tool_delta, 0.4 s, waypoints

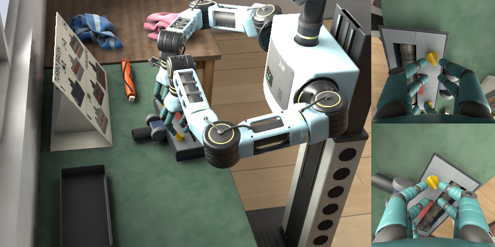R -16 1020 1366, 1 100 0, 67 -1 75, 19, tips 19 -18 131, 19 17 131, -19 16 131, -19 -16 130. L 13 1022 1231, 0 100 0, -93 0 -37, 21, tips 18 19 132, 19 -19 131, -19 -17 131, -19 18 131. Base. Camera 1905, 2 63 77, 100 -4 0

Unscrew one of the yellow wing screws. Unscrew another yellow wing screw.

R510483500501500624501t500500499i500501500m500502500r500499500 L510483500500500624499t500500499i500500500m500500500r500500500 B500500500
